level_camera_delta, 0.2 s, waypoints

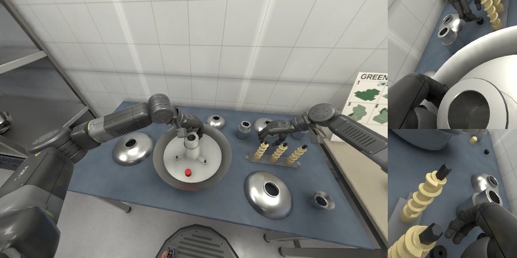R 339 504 365, 0 100 0, -91 0 42, 33, tips 15 23 125, 24 71 125, 6 71 125, -10 40 66, -22 39 59. L -10 444 355, 0 100 1, -86 0 -51, 14, tips 15 -33 124, 25 -64 126, 6 -60 125, -10 -41 63, -21 -39 57. Base. Head 10 39. Camera 554, -2 74 67, 100 3 0

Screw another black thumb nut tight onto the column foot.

R500500500500500500499t500500500i500500500m500500500r500500499l500501500 L501500497499510500486t503470487i497518493m499514493r500500498l500500498 B500500500
